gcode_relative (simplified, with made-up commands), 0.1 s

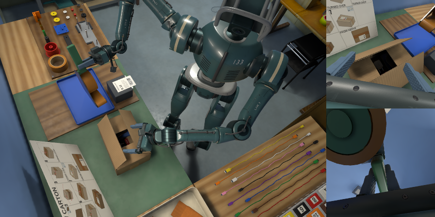R 387 -567 362, 90 -44 0, 37 75 55, 22. L 542 -230 221, 18 -77 -61, -97 -23 0, 110. Base. Camera 907 -17 1268, -48 -12 -87, -42 90 11

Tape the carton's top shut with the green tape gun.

T1 G91 G1 X0.0 Y0.0 Z0.0 A0.0 B0.0 C0.0 S0.0
M100 (base) 8.4 13.8 -1.6
